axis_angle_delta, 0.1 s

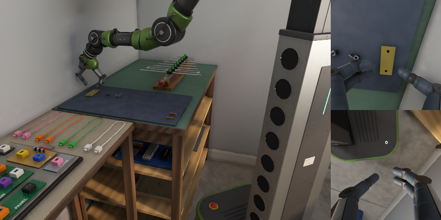R 103 -221 554, 12 0 -99, 99 0 12, 30, tips 0 -24 146, 12 23 147, -12 23 147. L 540 631 852, 0 -1 -100, 60 80 -1, 46, tips 0 32 130, 12 -31 131, -12 -31 131. Base. Camera -659 724 1260, 84 -33 -42, -37 -93 0

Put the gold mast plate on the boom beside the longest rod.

right position: 0.0 0.0 0.0; rotation: 0.89 0.44 -0.06 0.1; gripper: 3.0; thumb: 0.0 0.0 0.1
left position: 0.1 0.0 -0.6; rotation: 0.73 -0.05 -0.68 0.4; gripper: 4.7; thumb: 0.0 0.0 0.0; index: 0.0 0.0 0.0; middle: 0.0 -0.1 0.1
base: 0.0 0.0 0.0
